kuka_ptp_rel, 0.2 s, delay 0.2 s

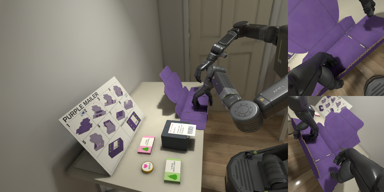R joints 102 59 -111 122 61 -41 48, 448 -159 911, 0 11 -99, 87 49 6, 29, tips 15 25 125, 21 68 126, 4 68 126, -12 69 122, -28 70 109. L joints 59 27 -66 111 43 -93 61, 431 49 845, -23 1 -97, -96 17 23, 57, tips 15 -10 125, 21 -82 126, 4 -83 125, -12 -84 122, -28 -87 109. Torso joints 272. Base. Camera 409 942 1382, 37 -81 -45, -93 -34 -14

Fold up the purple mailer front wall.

R: PTP_REL {A1 -2.62, A2 -2.56, A3 2.33, A4 6.62, A5 -6.14, A6 -13.63, A7 17.59}
R: GRIP(24.8)
R: SET_thumb({thumb_x -0.9, thumb_y -4.1, thumb_z 0.9})
R: SET_index({index_x 0.0, index_y 2.4, index_z 0.5})
L: PTP_REL {A1 0.04, A2 -0.02, A3 0.02, A4 0.02, A5 0.03, A6 -0.05, A7 0.01}
L: GRIP(62.2)
